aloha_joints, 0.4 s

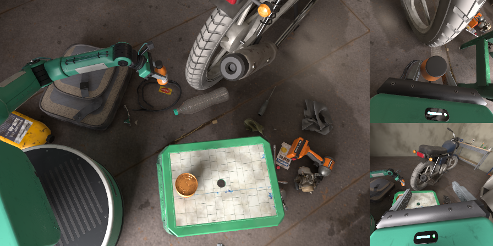R joints 65 60 -4 100 -76 81 -33, 556 -396 831, 65 72 -25, 75 -55 38, 110. L joints 33 40 -30 96 50 -63 10, 706 289 294, 59 -30 -75, -33 -94 11, 50. Torso joints 57. Camera 485 -270 1362, 17 27 -95, 86 -51 1
[0.573, 0.705, -0.515, 1.669, 0.874, -1.108, 0.169, 0.45, 1.142, 1.039, -0.069, 1.739, -1.322, 1.412, -0.576, 1.00, 0.057]

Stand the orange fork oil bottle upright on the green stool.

[0.709, 0.654, -0.559, 1.744, 0.989, -1.245, 0.093, 0.39, 1.142, 1.039, -0.069, 1.739, -1.322, 1.412, -0.576, 1.00, 0.057]
